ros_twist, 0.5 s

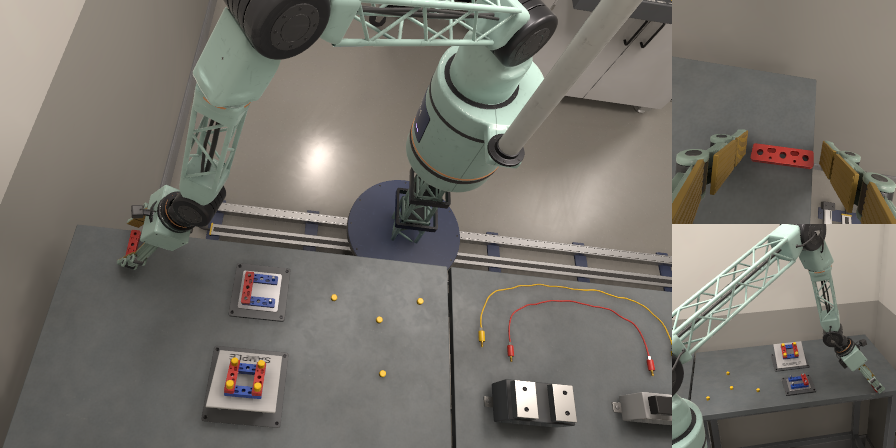R 861 451 31, 61 2 -80, 3 -100 0, 98. Base. Camera 443 903 1226, -7 -43 -90, -99 -8 12

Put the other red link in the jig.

twist: {linear: {x: 0.000, y: 0.000, z: 0.000}, angular: {x: 0.00, y: 0.00, z: 0.00}}
gripper: {position: 0.071}
cmd_vel: {linear: {x: 0.000, y: 0.000}, angular: {z: 0.000}}
